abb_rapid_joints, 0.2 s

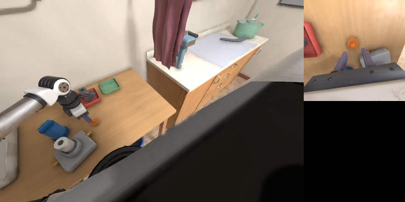R joints -77 102 88 121 78 86 -147, 636 115 86, -1 0 -100, -97 -24 1, 43. Torso joints 615. Base. Camera 235 -39 560, 53 -32 -79, -52 -85 0
MoveAbsJ [-77.3,102.4,88.4,120.8,78.4,85.6,-147.3], vmax, fine, tool0;
g_MoveTo 43.2;
Set_torso [615.1];
Set_base [0.0,0.0,0.0];

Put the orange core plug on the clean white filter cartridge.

MoveAbsJ [-75.8,100.6,91.8,120.9,81.7,83.1,-148.6], vmax, fine, tool0;
